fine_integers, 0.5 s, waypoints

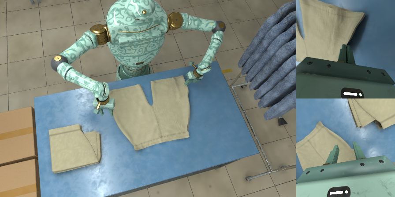R 540 -305 239, 26 -1 -97, -33 -94 -8, 44. L 381 290 55, 1 -41 -91, 0 91 -41, 2. Base. Camera 1048 -275 1497, -39 16 -91, 27 96 6
53986,-30539,23949,-30281,5400,-3984,4398,38145,29028,5507,-31,30676,-6556,202,0,0,0

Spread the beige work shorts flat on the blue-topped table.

53989,-30551,23941,-30285,5401,-3985,4398,38126,31132,2935,-18,30442,-7541,0,7,0,1
